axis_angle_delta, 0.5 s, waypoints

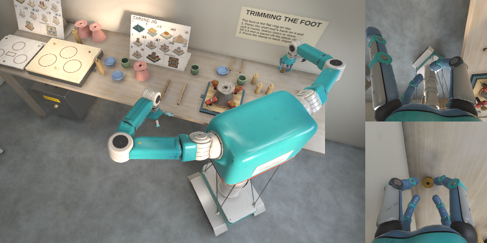R 469 -609 48, 11 -9 -99, -7 99 -10, 44, tips 0 -28 123, 28 0 123, 0 29 123, -28 0 123. L 352 377 174, 0 1 -100, 100 -5 0, 22, tips 0 18 111, 94 0 110, 0 -17 111, -94 0 110. Base. Camera -308 513 1256, 47 -21 -86, -41 -91 0

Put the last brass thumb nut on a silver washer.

right position: 0.0 0.1 -3.5; rotation: -0.72 -0.43 -0.54 0.1; index: 0.0 0.0 0.0; middle: 0.0 0.0 0.0; ring: 0.0 0.0 0.0
left position: 0.0 0.0 0.0; gripper: 2.2; thumb: 0.0 0.0 0.0; index: 0.2 0.0 -0.2; middle: 0.0 0.0 0.0; ring: -0.2 0.0 -0.2
base: 0.0 0.0 0.0
